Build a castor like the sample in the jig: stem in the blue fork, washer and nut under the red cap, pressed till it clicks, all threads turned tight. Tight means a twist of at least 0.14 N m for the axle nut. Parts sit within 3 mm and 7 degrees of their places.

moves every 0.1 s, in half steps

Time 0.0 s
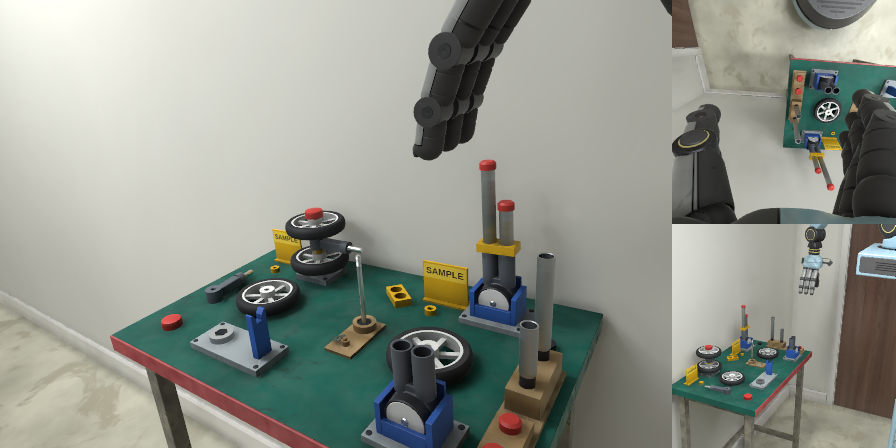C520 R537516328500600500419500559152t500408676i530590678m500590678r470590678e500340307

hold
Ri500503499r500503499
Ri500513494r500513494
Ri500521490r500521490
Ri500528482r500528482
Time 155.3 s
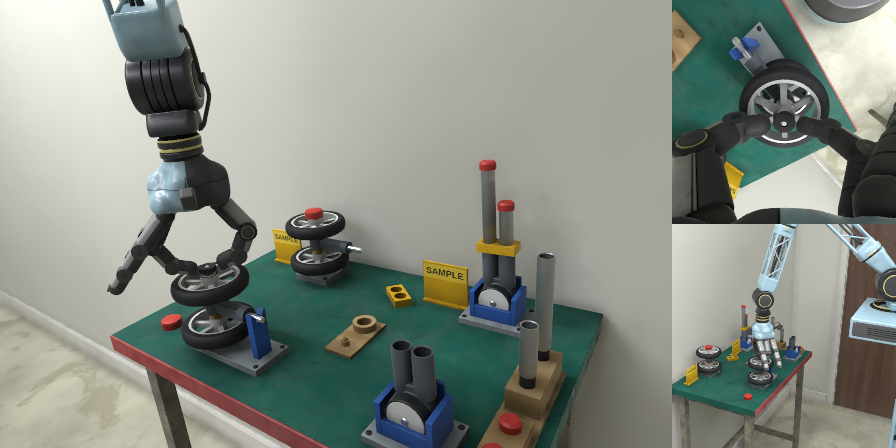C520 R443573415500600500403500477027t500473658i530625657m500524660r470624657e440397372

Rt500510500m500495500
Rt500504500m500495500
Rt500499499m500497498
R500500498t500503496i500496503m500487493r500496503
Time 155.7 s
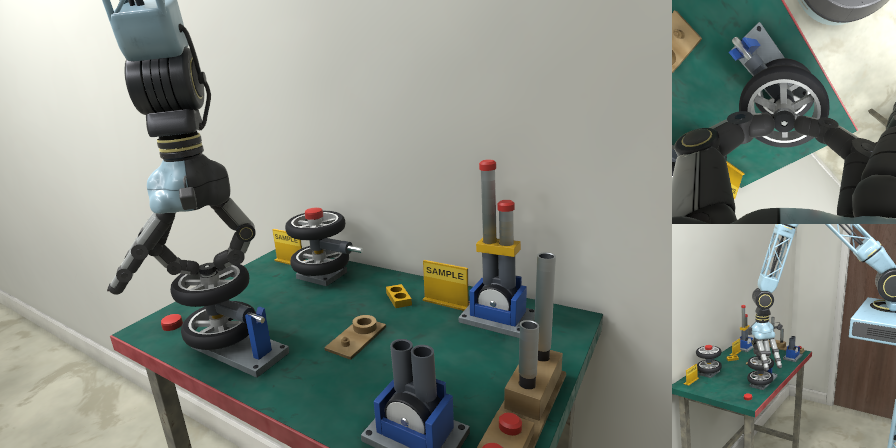C520 R443573415500600500403500477021t500477658i530625657m500521660r470624657e440396372

Rt500509494i500493506m500480489r500493506
Rt500513493i500493506m500479488r500493506
Rt500514493i500492506m500479489r500492506
Ri500492506r500492506
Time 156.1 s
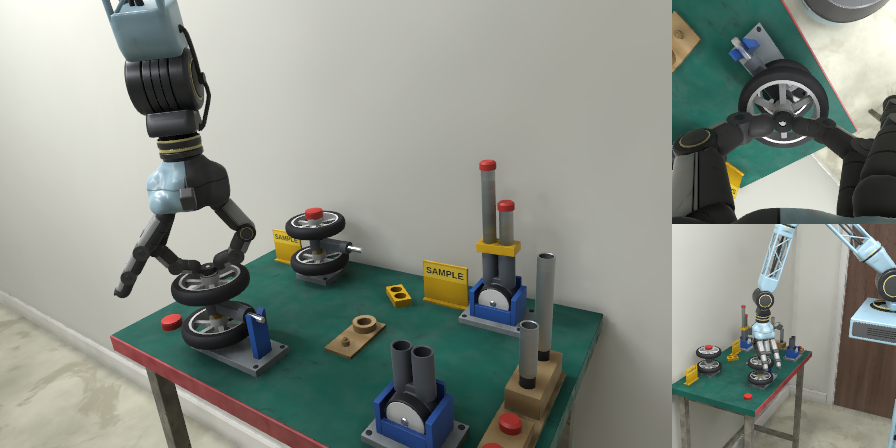C520 R443573415500600500403500477018t500477657i530618663m500519659r470617663e440396372

Ri500492506r500492506
Ri500492505r500492505
Ri500492505r500492505
R500500500500518500500i500492505r500493505
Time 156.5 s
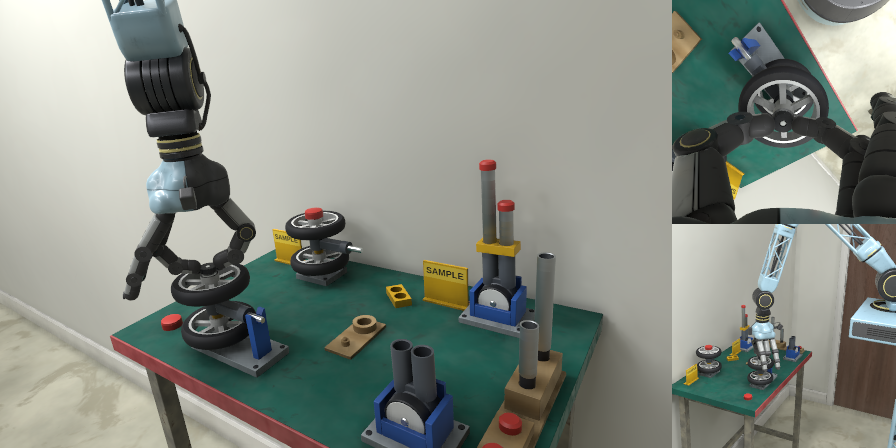C520 R443573415500600500402500478018t500478657i530607670m500519660r470606671e440396372

R502500500500560502500i500492505r500492504
R502500500500598502500i500492504r500495503e460498513
R502500500500614500500i500495502r500500499
R500500500500614500500i500497501r500498501
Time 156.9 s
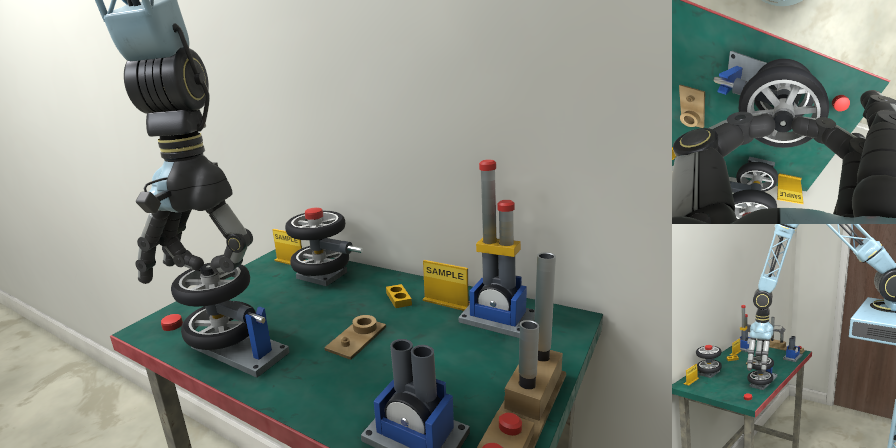C520 R443573415500600500411500546018t500478657i530598675m500519660r470602673e433396375

R500500500500614500500i500496501
R502500500500614500500
R500500500500614500500
R500500500500604500500
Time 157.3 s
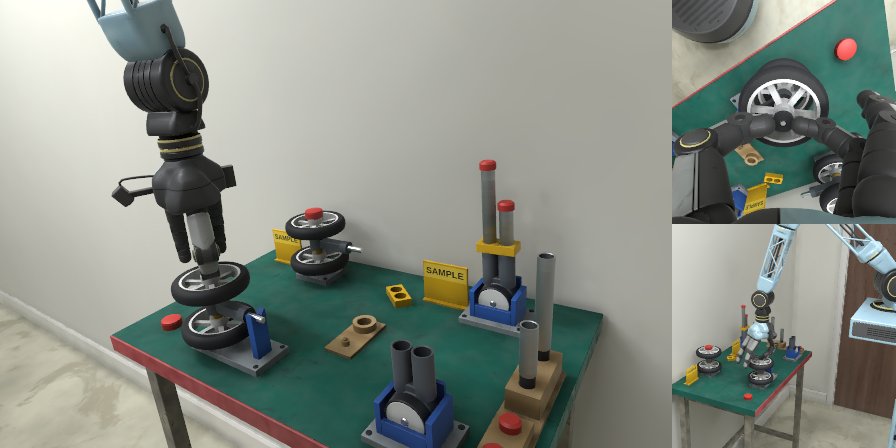C520 R443573415500600500474500597018t500478657i530594676m500519660r470599675e424396377

R500500498500582500500
R500500500500564500500
R500500500500556500500
R502500500500554500500
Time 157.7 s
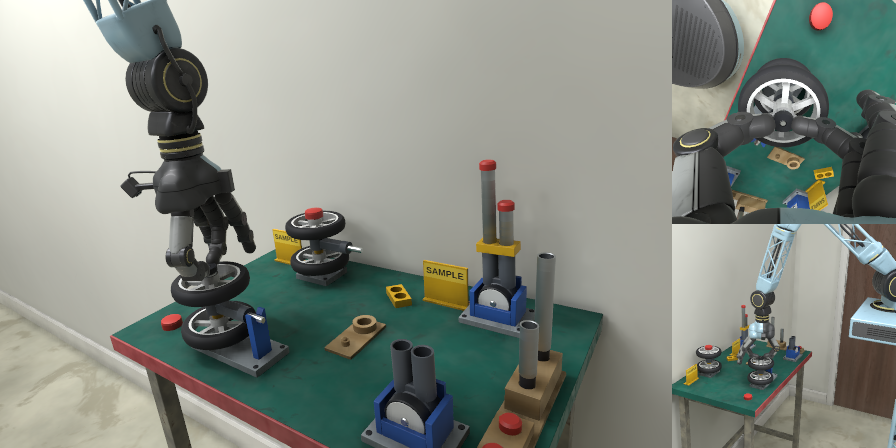C520 R443573415500600500522500598018t500478657i530594676m500519660r470598675e417397379

R500500500500552500500
R500500498500554500500e470506507
R500500500500554500500
R500500500500554500500
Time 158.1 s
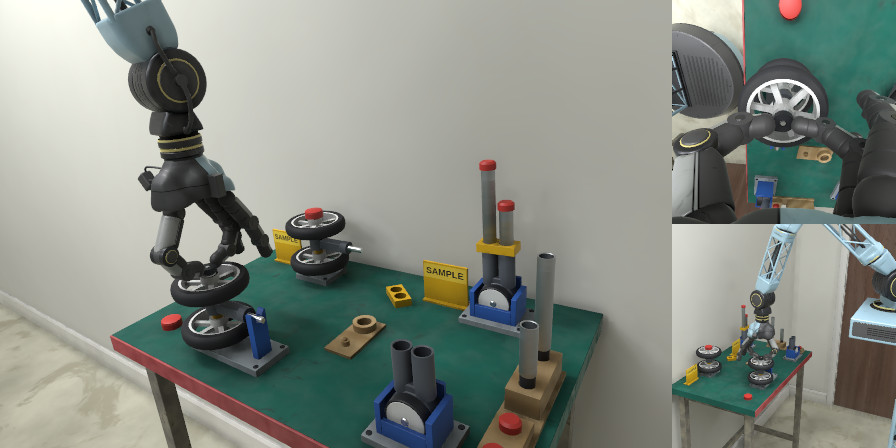C520 R443573415500600500558500581018t500478657i530594676m500519660r470598675e412398380

R500500500500554500500
R500500498500554500500
R500500500502554498500
R500500500502554498500e466508507
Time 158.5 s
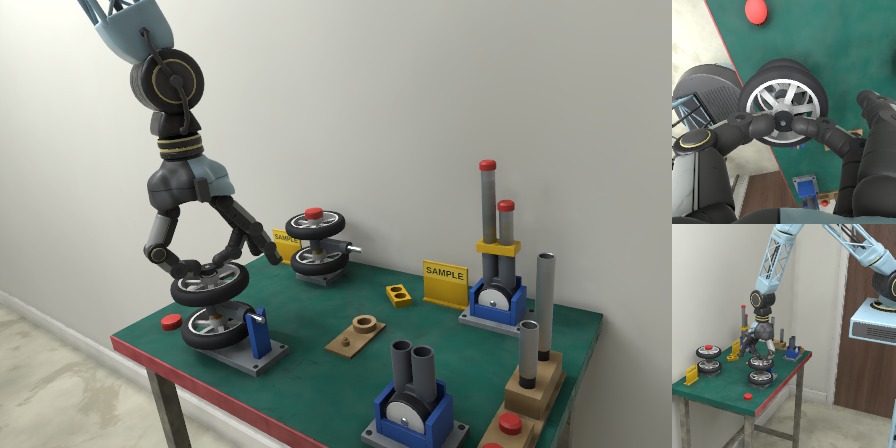C520 R443573415500600500585500552018t500478657i530594676m500519660r470598675e406400382

R500500500500554500500
R500500500500554500500
R502500500500554500500
R502500498500554500500
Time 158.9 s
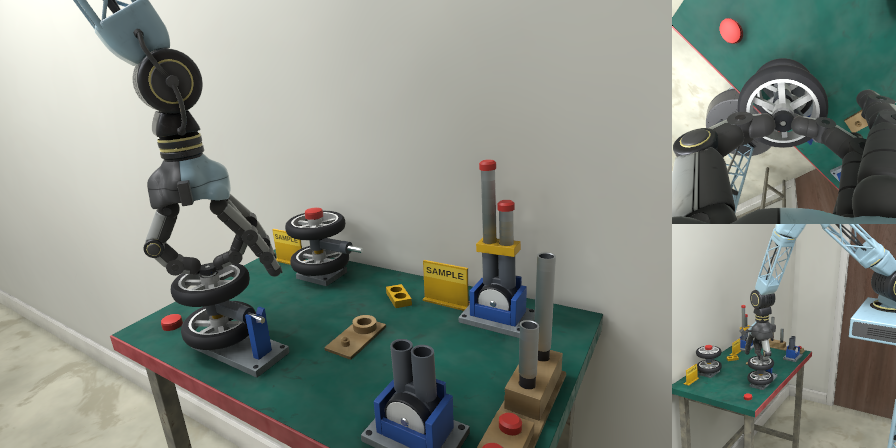C520 R443573415500600500598500520018t500478658i530594676m500519660r470598675e399402383

R500500500500554500500
R500500500500554500500e464514505
R500500500500554500500
R500500500500554498500
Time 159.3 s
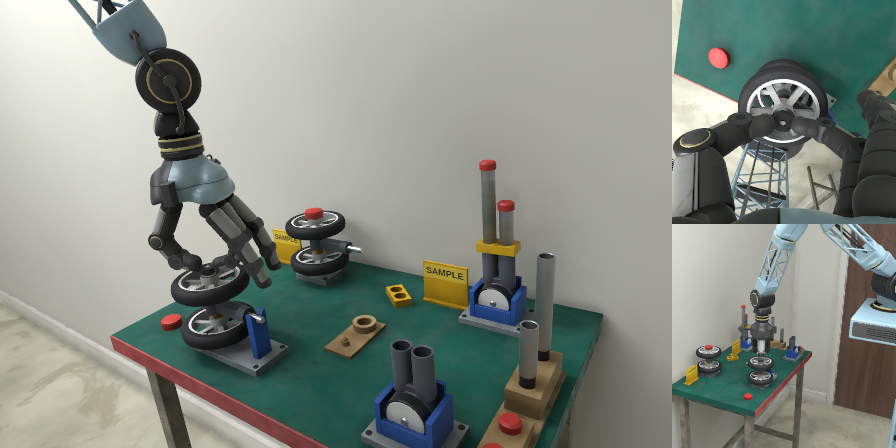C520 R443573415500600500597500476018t500478658i530594676m500519660r470598675e393404385

R500500500500554498500
R500502500502556500500
R500502498502556500500
R500504498500556500500e466520509
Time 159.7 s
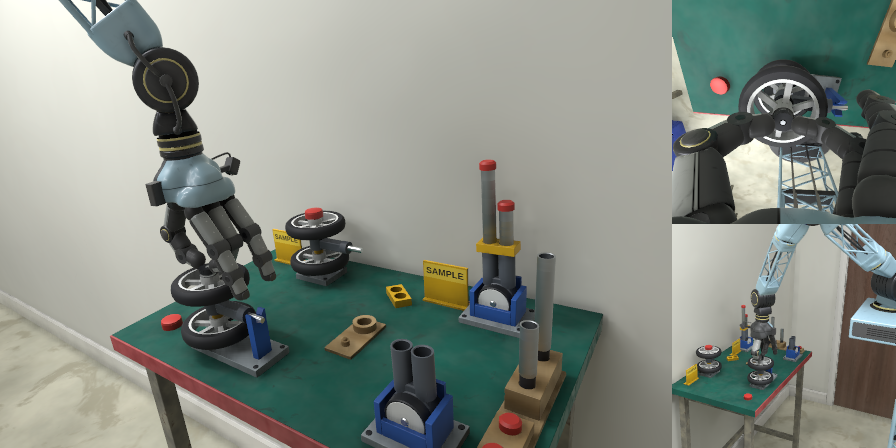C520 R443573415500600500580500440018t500478658i530594676m500519660r470598675e388406385

R500504500500554500500t500512494m500480489r500499500
R500504500500550500500
R500504498500536500500
R500504498500524500500r500498501
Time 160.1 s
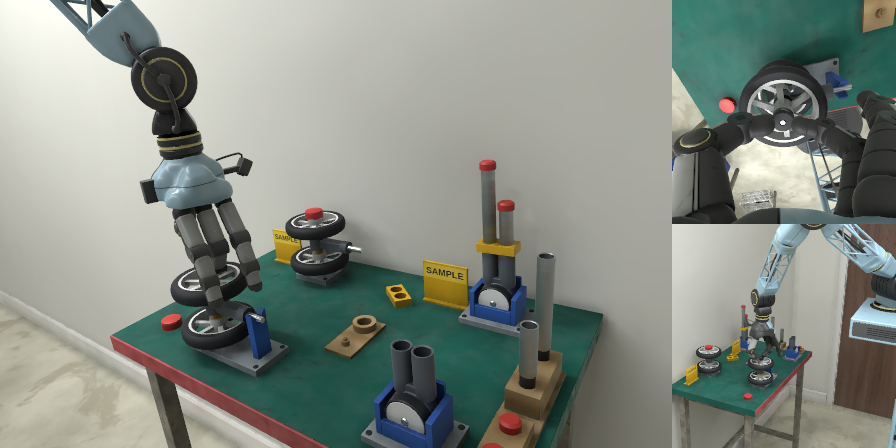C520 R443572415500600500557500418017t500478658i530594676m500518660r470597675e382409386

R500506500500518500500
R500500500500500500500m500481489r500497501
hold
Rt500512493
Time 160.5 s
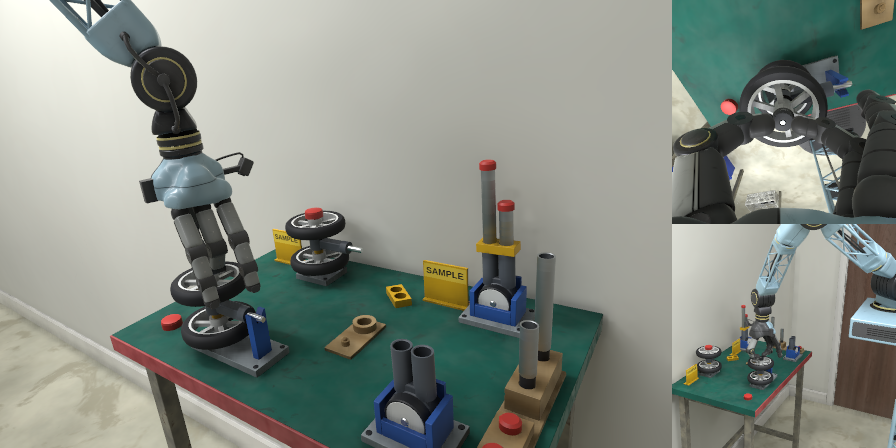C520 R443572415500600501556500417017t500478658i530594676m500518660r470594677e382409386

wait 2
Rm500482490
Rt500506497m500491496
Rt500499500m500499500
Rm500501500
Rt500499500
Rt500498500m500502500
Ri500502499m500503500r500502499
Rt500495500i500506498m500507500r500506497
Rt500496500i500515492m500506500r500516491
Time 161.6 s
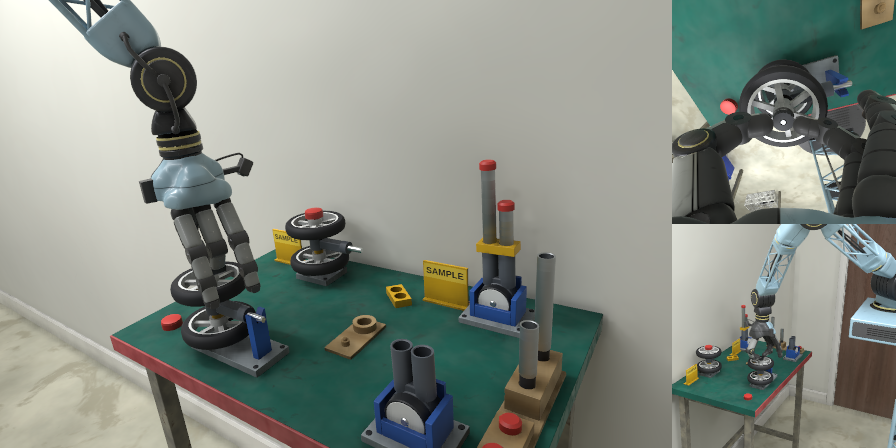C520 R443572415500600500556500417023t500475658i530596675m500521660r470596676e382409386

Rt500497500i500517491m500504500r500517491
Rt500499500i500516490m500501500r500516490
Ri500514490r500514490
Ri500512491r500513490
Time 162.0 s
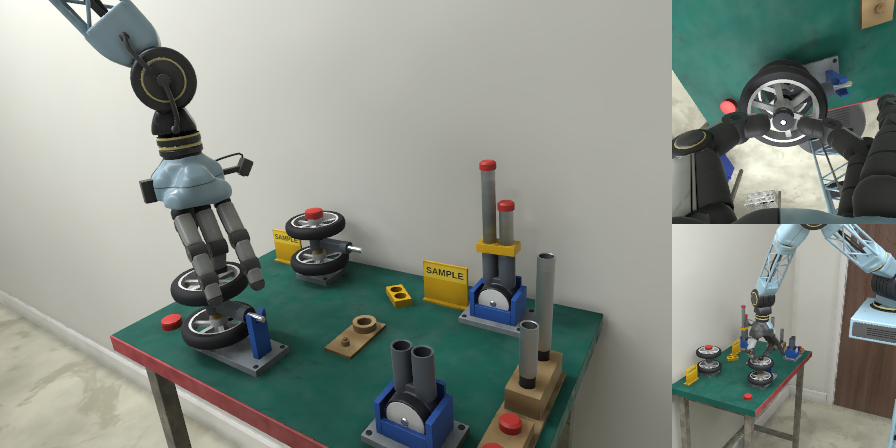C520 R443572415500600500556500417029t500473658i530613666m500525660r470613666e382409386

Ri500509493
hold
Ri500502498r500502498
R500488500500496500500
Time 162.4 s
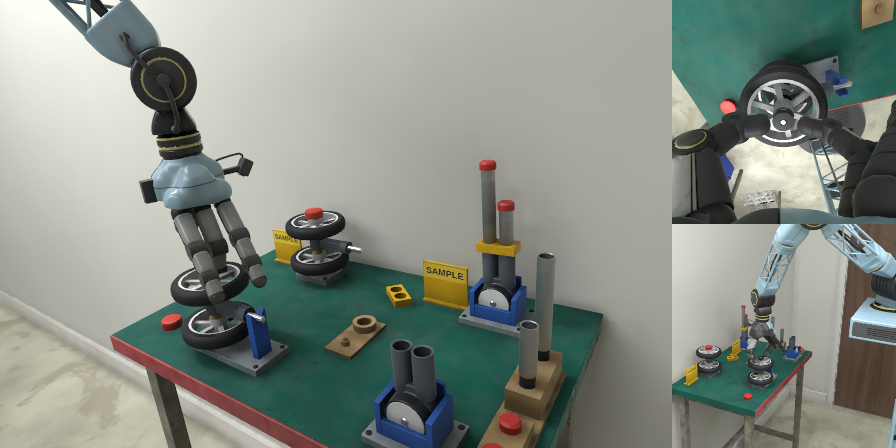C520 R443572415500600500556500417029t500472658i530624658m500525660r470624658e382409386

R498470502500492500500i500501499m500501500
R484458509500478500500t500496500m500504500
R467458521500462500500t500495500m500505500
R451468534500444500500e475478475
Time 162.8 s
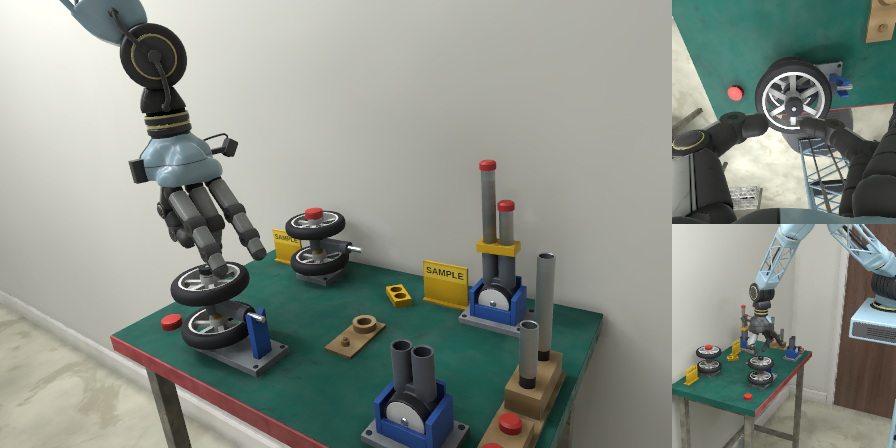C520 R438564418500600501572500431036t500469658i530625657m500529660r470624657e380404381

R440484542498430500500
R436500542498422500500
R439514540500420500500
R445526538500420500500
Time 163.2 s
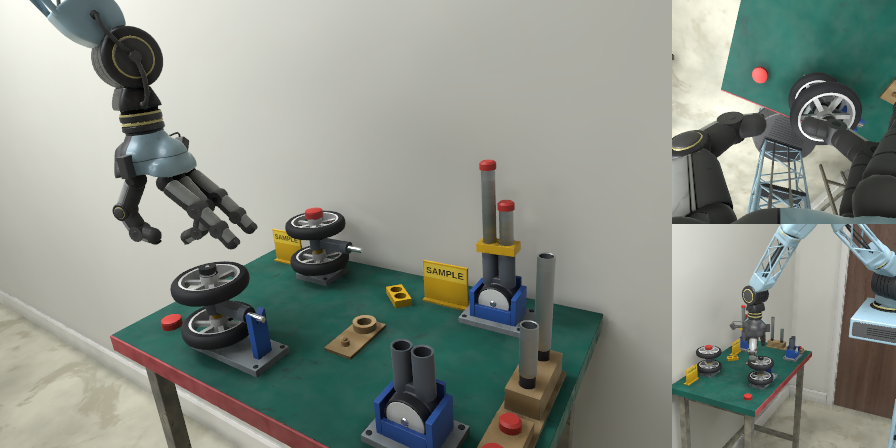C520 R426565427500600500598500480039t500468658i530625657m500530660r470624657e377402379

R447538536500420500500
R453554530500422500500e515528527
R463570525500424500500e525538537
R475584515500438500500e534548545
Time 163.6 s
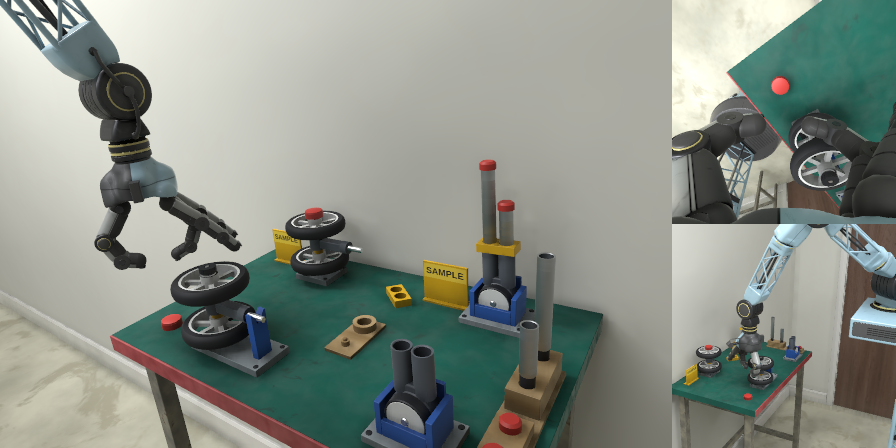C520 R417577433501600499593499536039t500468658i530625657m500530660r470624657e379408385

R490594508500460502500e540556549
R498586500502482502500
R502566498
R502536498502500500500
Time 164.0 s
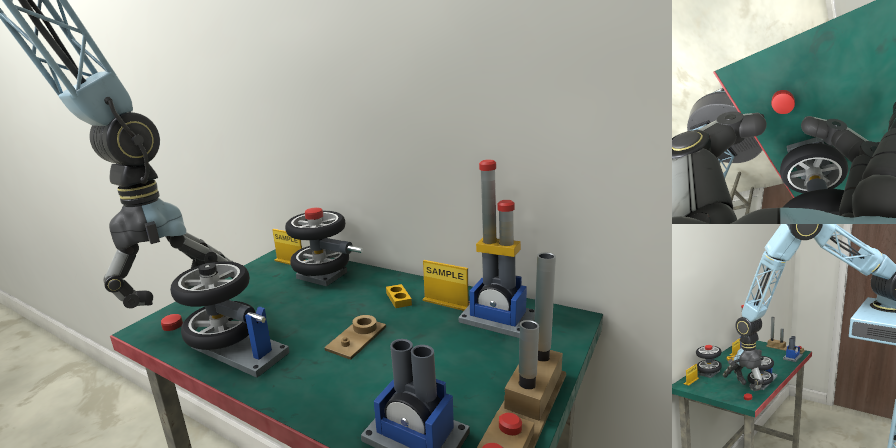C520 R416592434500600499587500549039t500468658i530625657m500530660r470624657e386419393

R502514498
hold
hold
R500502500
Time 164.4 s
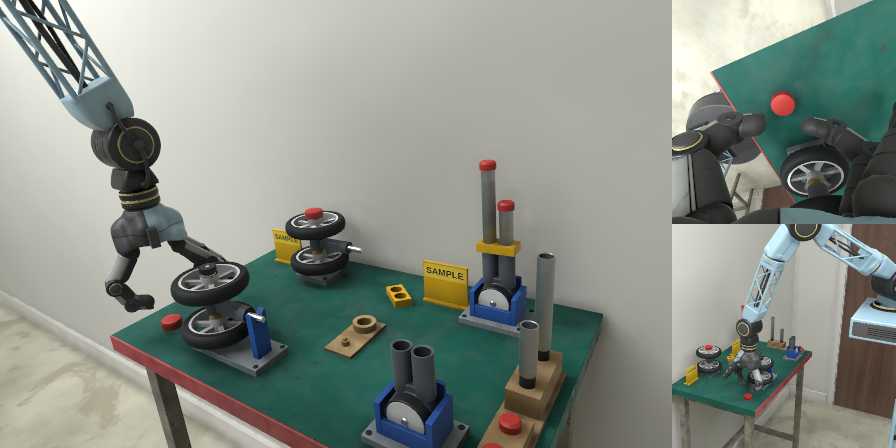C520 R416594433500600500587500548039t500468658i530625657m500530660r470624657e387420394

R498512502
R498524502
R500532500
R502534500
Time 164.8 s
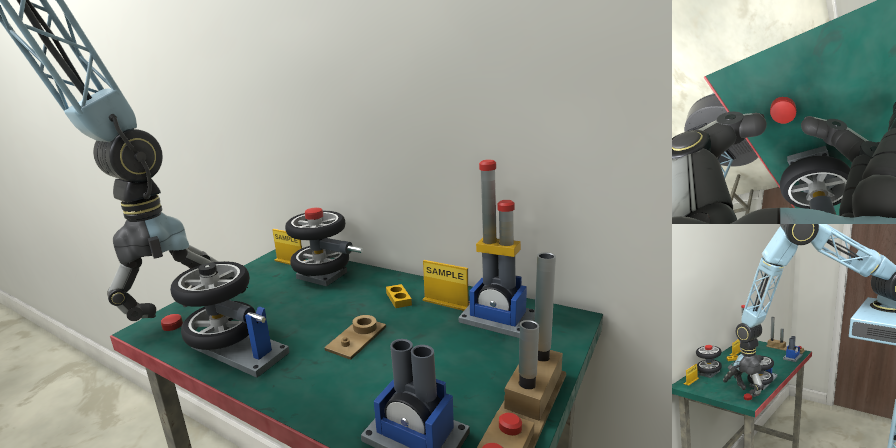C520 R415599434500600500588500548039t500468658i530625657m500530660r470624657e388424396

R500530500
R500524500
R500512500
hold
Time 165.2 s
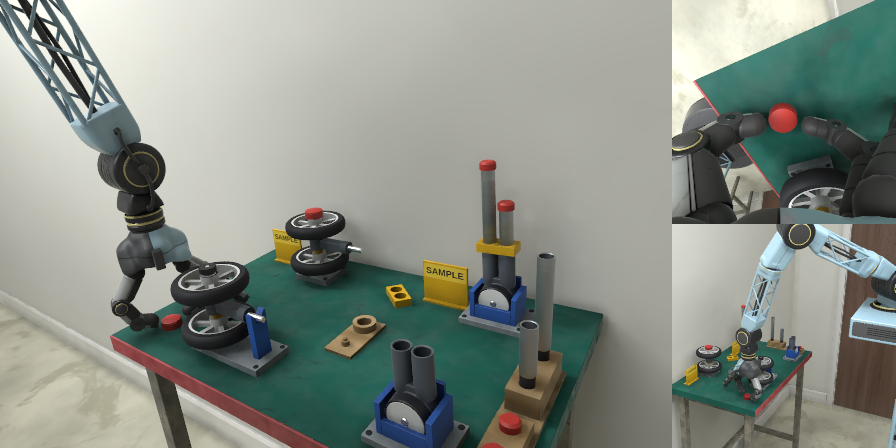C520 R415604434500600500588500548039t500468658i530625657m500530660r470624657e390428399

hold
Rt500503500m500498500
Rt500507500m500495500
Rt500506500m500492500
Rm500495500
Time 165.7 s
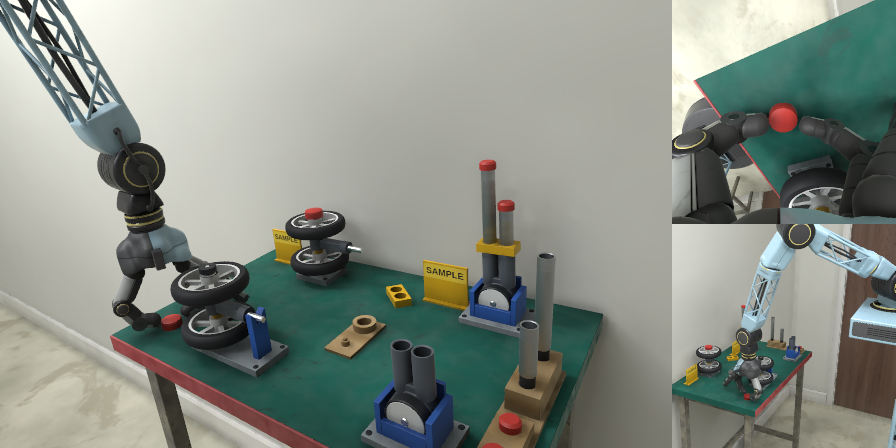C520 R415604434500600500588500548031t500472658i530625657m500526660r470624657e390427399

Rt500502500m500495500
Rt500497500m500499500
Rt500500499i500497502m500495498r500498502
Rt500503498i500493506m500491496r500494505
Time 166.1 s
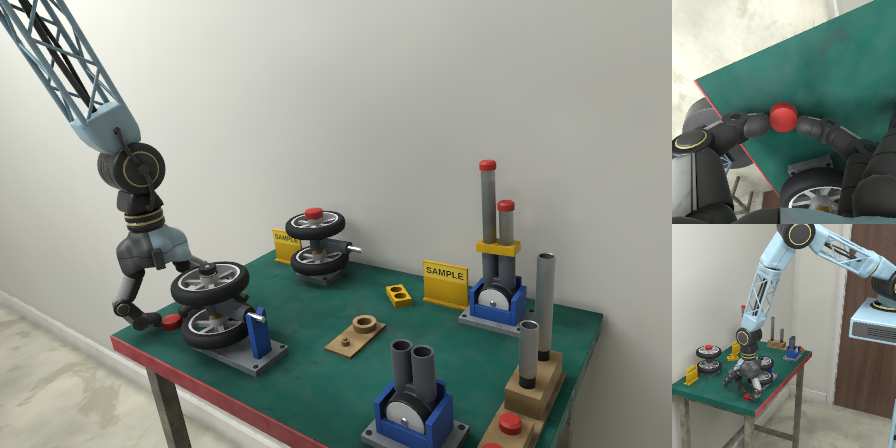C520 R415604434500600500588500548028t500472658i530624657m500523660r470624657e390427398

Rt500507497i500493506m500488494r500493506
Ri500492506m500488495r500492506
Rt500508497i500492506r500492506
Ri500492506r500492506
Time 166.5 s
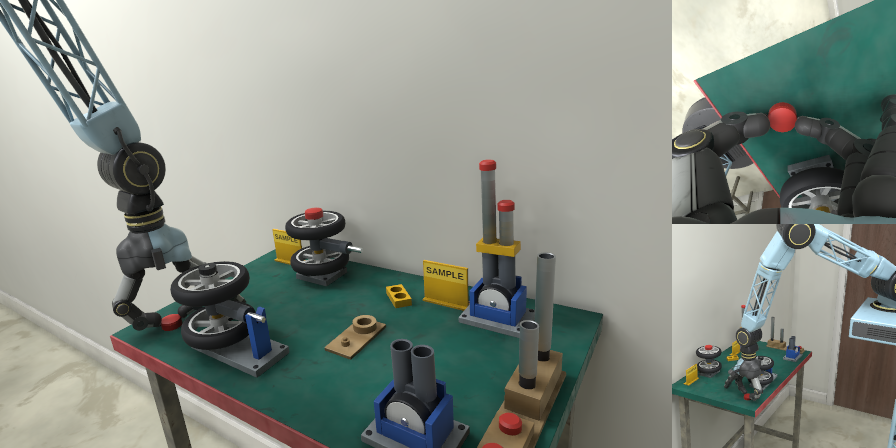C520 R416603434500600500588500548027t500472658i530615665m500523660r470616664e390427398

Ri500492505r500492505
Ri500492505r500492505
Ri500492505r500492505
R500498500i500492505r500492505
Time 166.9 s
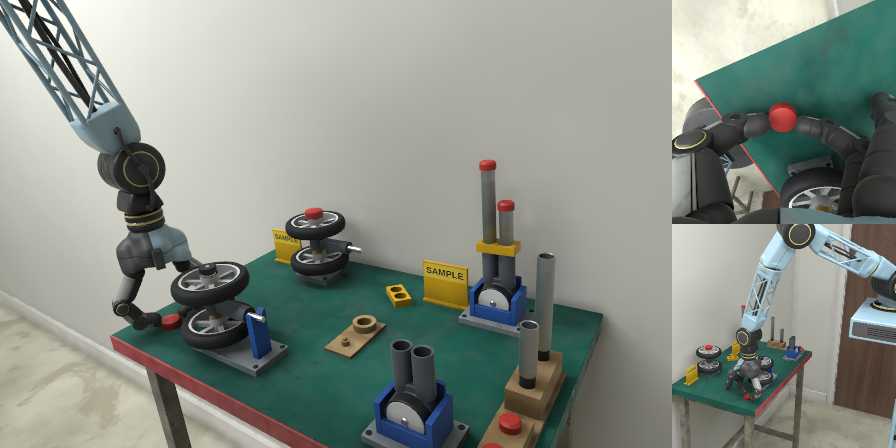C520 R415603434500600500588500548027t500472658i530606671m500523660r470606670e390427398

R500478500i500492504r500492505
R500454500i500493503r500492504
R500422500
R500402500i500496502
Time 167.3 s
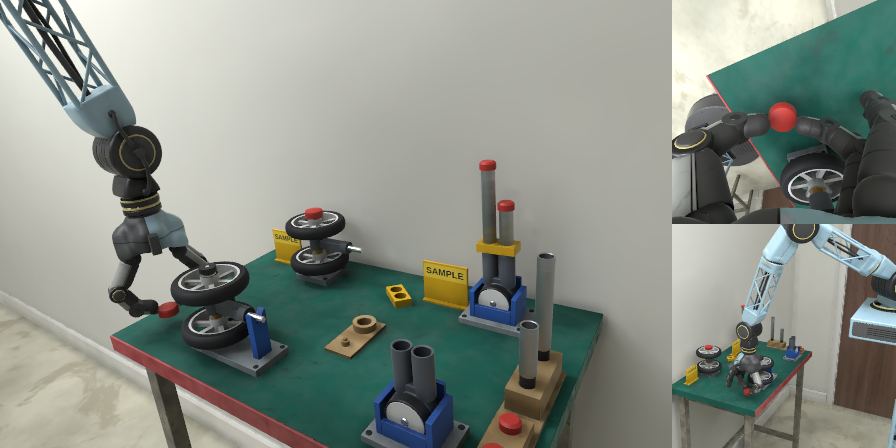C520 R415595434500600500587500548027t500472658i530597675m500523660r470597675e388420395

R504392498r500497501e468426447
R510394492e472430445
R527406481e492434450
R547420470e516440457
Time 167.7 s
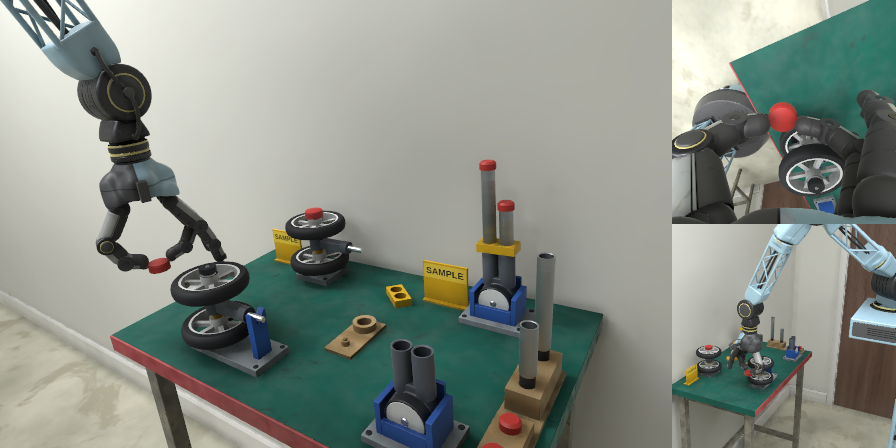C520 R418573432500600501588499548027t500472658i530594676m500523660r470594676e384405383

R570438456e537448465
R584456445e553456472
R588478439e563470482
R584496443e564484492
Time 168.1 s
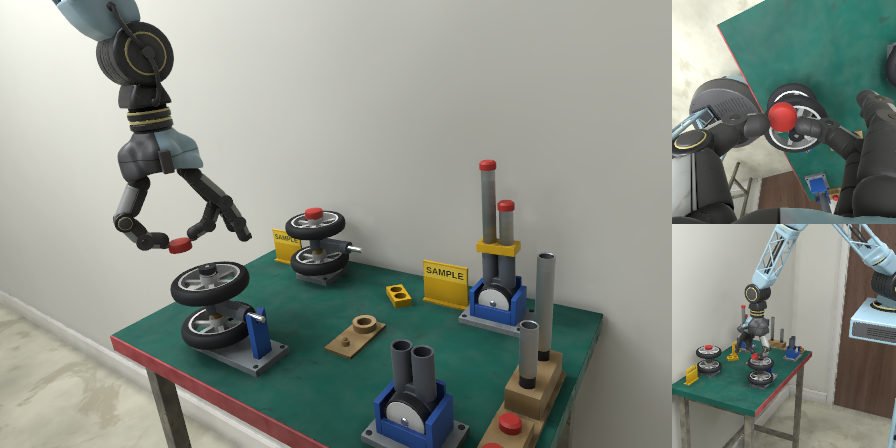C520 R434563421500600501588500548027t500472658i530594677m500523660r470594676e394395377

R561512460
R537520475
R516516489
hold
